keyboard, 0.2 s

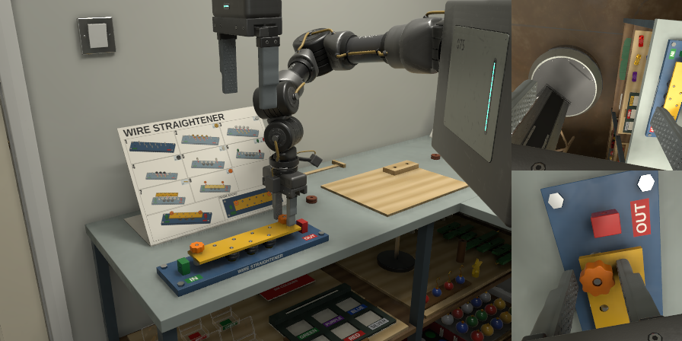R 57 495 1054, 0 100 0, 59 0 -80, 39. L -14 112 630, 0 100 0, -43 0 90, 110. Base. Camera 554, -1 33 94, 100 3 0

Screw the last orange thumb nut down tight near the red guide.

R> q22
